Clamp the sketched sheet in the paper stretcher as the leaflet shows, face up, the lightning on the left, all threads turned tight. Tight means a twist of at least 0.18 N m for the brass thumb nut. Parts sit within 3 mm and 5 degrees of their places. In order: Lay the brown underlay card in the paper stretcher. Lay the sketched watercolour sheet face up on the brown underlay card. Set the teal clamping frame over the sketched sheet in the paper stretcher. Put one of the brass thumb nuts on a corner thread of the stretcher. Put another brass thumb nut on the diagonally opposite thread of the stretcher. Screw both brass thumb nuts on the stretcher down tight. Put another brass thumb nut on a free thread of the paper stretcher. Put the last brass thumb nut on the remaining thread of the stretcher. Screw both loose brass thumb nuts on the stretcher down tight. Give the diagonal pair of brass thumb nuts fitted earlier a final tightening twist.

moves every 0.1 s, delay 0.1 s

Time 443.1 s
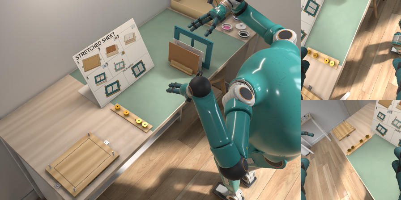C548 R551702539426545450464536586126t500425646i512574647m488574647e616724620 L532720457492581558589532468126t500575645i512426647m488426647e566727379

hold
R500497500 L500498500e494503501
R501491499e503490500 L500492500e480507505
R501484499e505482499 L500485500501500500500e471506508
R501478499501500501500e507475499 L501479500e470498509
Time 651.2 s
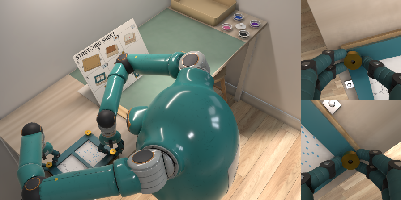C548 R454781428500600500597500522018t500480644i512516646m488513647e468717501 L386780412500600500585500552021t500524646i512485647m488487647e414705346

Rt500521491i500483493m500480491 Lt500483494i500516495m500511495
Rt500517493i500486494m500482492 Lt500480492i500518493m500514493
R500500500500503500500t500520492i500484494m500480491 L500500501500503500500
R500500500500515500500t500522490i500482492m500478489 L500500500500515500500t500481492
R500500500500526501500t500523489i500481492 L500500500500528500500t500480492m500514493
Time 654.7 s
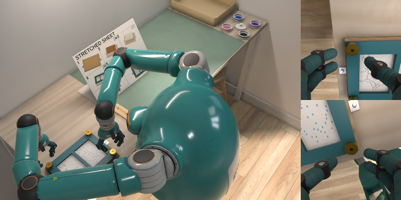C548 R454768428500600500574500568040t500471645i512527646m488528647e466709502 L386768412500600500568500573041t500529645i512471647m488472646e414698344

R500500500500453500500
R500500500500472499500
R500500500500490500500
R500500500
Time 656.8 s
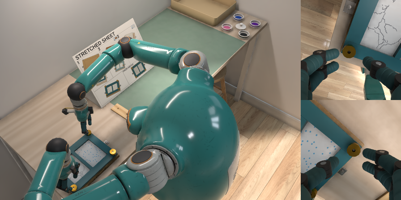C548 R423771453500600500490500599036t500473646i512526647m488526647e470702511 L417769388499600500537500593036t500527645i512474646m488474647e424694316

R499509502 L500510500
R499518504 L500519500
R499521503 L500520499
R499517502 L500516499500500500500
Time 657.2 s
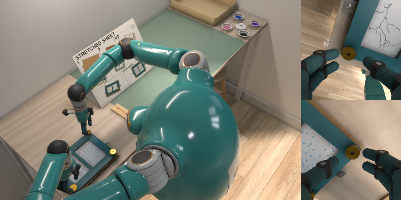C548 R423773454500600500490500600036t500473646i512526647m488526647e470704511 L418772387500600500537500593036t500527645i512474646m488474647e424696316

R499514501 L501514500
R500511501 L501512500
R500507500 L500507500
hold
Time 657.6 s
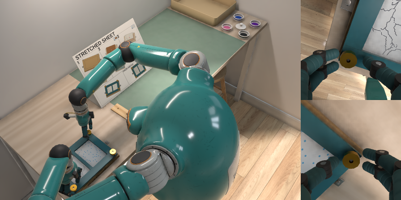C548 R423781455500600500490500599036t500473646i512526647m488526647e471708510 L418779387500600500537500593036t500527645i512474646m488474647e424700317

R500500500
Rt500505500i500495500m500495500 Lt500496500i500503500m500505499
Rt500506500i500494500 Lt500495500i500504500m500506499
Rm500495500 Lm500506500
Rt500506500i500494500m500495500 Lt500495500i500504500m500504500
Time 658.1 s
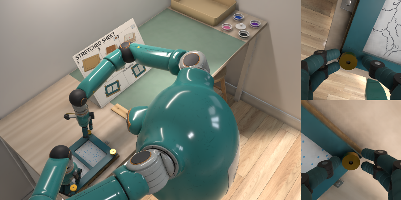C548 R423781455500600500490500599032t500475646i512524647m488524647e471708510 L418780387500600500537500593033t500526645i512475646m488476647e424700317

Rt500506500i500494500m500495500 Lt500495500i500504500m500499500
Rt500501500i500494500m500495500 Lt500495500i500504500
Ri500494500m500499500 Lt500495500i500504500
Rt500503499i500498499m500498499 Lt500495500i500499500
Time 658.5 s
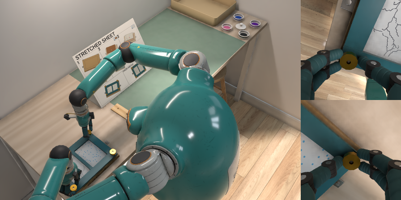C548 R423781454500600500490500599021t500480646i512517647m488519647e471708510 L418780387500600500537500593023t500519645i512480646m488478647e424700317

Rt500514495i500493497m500492497 Lt500497499i500502500m500503500
Rt500523490i500486494m500485494 Lt500491496i500508497m500508498
Lt500489495i500511496m500510497
Rt500520491 Lt500488495i500511496m500510497
Rt500522490i500484493m500484494 Lt500486494i500512496m500511497
Rt500524489i500482493m500482493 Lt500484492i500513495m500512496
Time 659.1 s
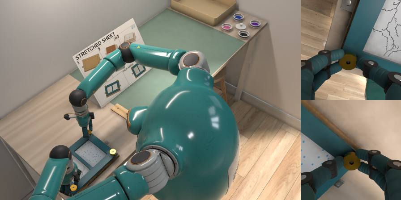C548 R423781454500600500490500600017t500482645i512515647m488517646e471708510 L418780387500600500537500593018t500516645i512482646m488480646e424700317

Rt500527487i500481491m500480492
R500500501500502500500 L500499500500502500500t500483492i500514495m500513496
R500500501500513500500 L500499499500514500500t500482492i500515495m500514496e499495501
R500499501500524500500 L500499499500526500500t500479490i500517494m500516494
R500499501500530500500 L500499499499532500500t500477489i500519493m500517494
R500500501500529500500 L500499499499531500500t500476487m500518493
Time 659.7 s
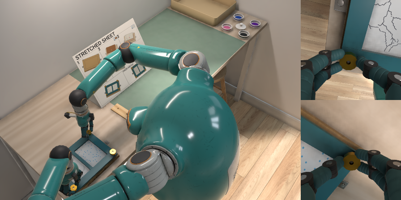C548 R423781454500600500508500600016t500482645i512514646m488516646e471709510 L418780387500600500555500584017t500515645i512483646m488480646e424699317

R500500500500519500500 L500500499500520500500
Li500519492
R501499500500502500500
hold
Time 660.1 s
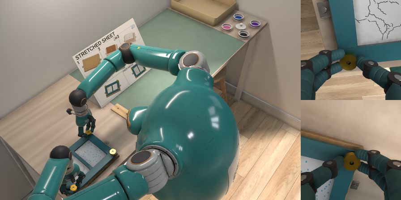C548 R423781454500600500535500594016t500482645i512514646m488516646e471709510 L418780387500600500576500565016t500515645i512483646m488481646e424698317

hold
Rt500520491i500486494m500485494 Lt500481491i500514494m500514495
Rt500507497i500495498m500495498 Lt500493498i500505499m500505499
Rt500499500i500501500m500501500 L500499499t500501500i500499500m500499500
Rt500498500i500502500m500502500 Lt500502500i500498500m500498500
Rt500497500i500503500m500503500 L500500500t500502500i500497500m500497500
Rt500497500i500504500m500504500 Lt500503500i500496500m500496500
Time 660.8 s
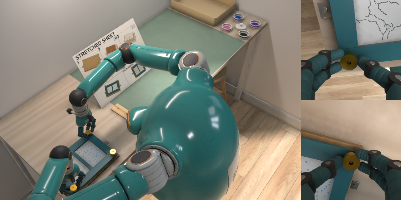C548 R423781455500600500535500594020t500480646i512515646m488518647e471709510 L418780387500600500576500564021t500518645i512481646m488479646e424698317

Rt500491500i500513500m500509500 Lt500511499i500492500m500492500
Rt500493500i500514500 Lt500511500m500495500
Ri500510500 Lt500507500
Ri500503500 Li500497500
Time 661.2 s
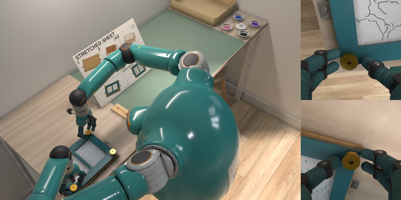C548 R423781455500600500536500593032t500474646i512523646m488524647e471709510 L418780387500600500577500564032t500525645i512476646m488474646e424698317

L500499500
R500497500 L500497500
R500493500 L500493500
R500486500 L500486500
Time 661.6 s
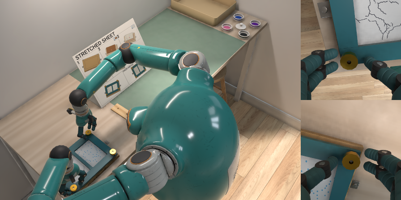C548 R423781454500600500536500593040t500471646i512529646m488527647e471709510 L418779387500600500577500564039t500529645i512472646m488473646e424698317

R500479500 L500480500
R500474500 L500474500
R500474500 L500474500
R500484500 L500484500
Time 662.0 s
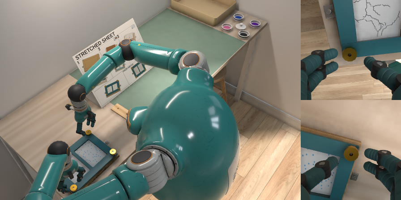C548 R423773455500600500536500593040t500471646i512529646m488528647e471705512 L418771387500600500577500564039t500529645i512472646m488473646e424694316

R500494500 L500494500
hold
hold
R507487516502499504500 L493485504503496504500
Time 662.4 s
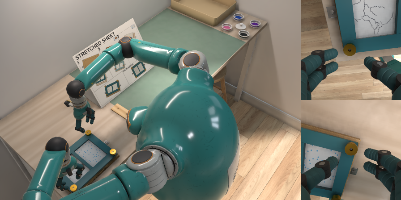C548 R423768455500600500536500593040t500471646i512529646m488528647e470702512 L418767387500600500577500564039t500529645i512472646m488473646e424692315

R514474533503499509500 L486470507507492509500
R517467540504499511500 L484462509509490511500e509479490
R518469540504498511500 L485463509509489511500e508480491
R517468539504498511500 L483463509509489511500
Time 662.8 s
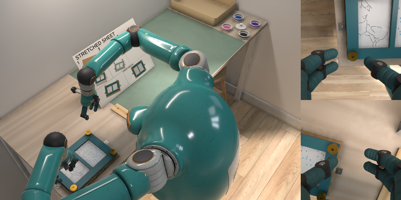C548 R428758468487599505534500594040t500471646i512529646m488528647e479696523 L412754390487599509568503573039t500529645i512472646m488473646e427686312

R517471538504498510500 L483466509509490510500
R516469539504498510500 L483464509509491511500
R517469540504498511500 L484463509509490511500
R518469539504498511500e550478522 L484464509509490511500
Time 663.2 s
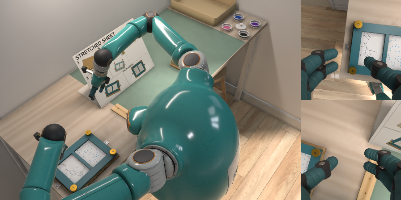C548 R434746483473596509531500595040t500471646i512529646m488528647e496687537 L405741394471594518558502582039t500529645i512472646m488473646e429680310

R517469538504499510500e552478518 L485467508509491510500
R516468539504499510500 L490479505505494506500
R516471537504498510500
R510483523502499506500 L500500501500500501500
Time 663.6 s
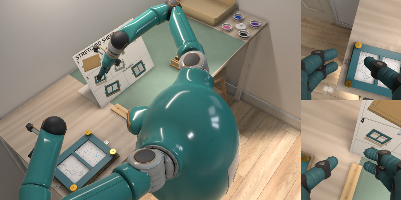C548 R440732500457589513529500596040t500471646i512529646m488528647e519678545 L399728397456587523547500588039t500529645i512472646m488473646e430677310

hold
R499500500
L499501499
hold
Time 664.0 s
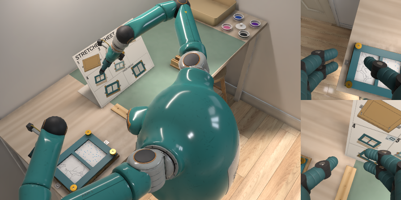C548 R443728506452587514528500596040t500471646i512529646m488528647e528676546 L399728397456587523547500588039t500529645i512472646m488473646e430677310

hold
hold
R500500500
hold
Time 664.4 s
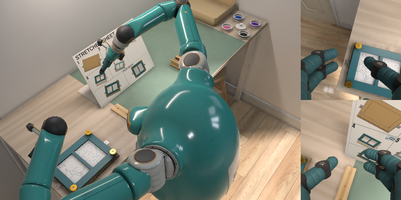C548 R443727506452587514528500596040t500471646i512529646m488528647e528676546 L399728397456587523547500588039t500529645i512472646m488473646e430677310

hold
hold
hold
hold
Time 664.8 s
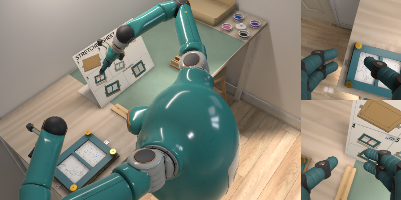C548 R443727506452587514528500596040t500471646i512529646m488528647e528676546 L399728397456587523547500588039t500529645i512472646m488473646e430677310

hold
hold
hold
hold
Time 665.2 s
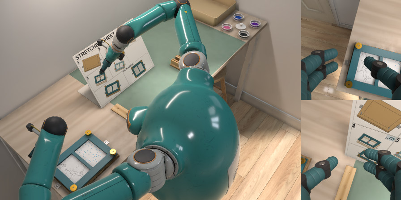C548 R443727506452587514528500596040t500471646i512529646m488528647e528676546 L399728397456587523547500588039t500529645i512472646m488473646e430677310

done
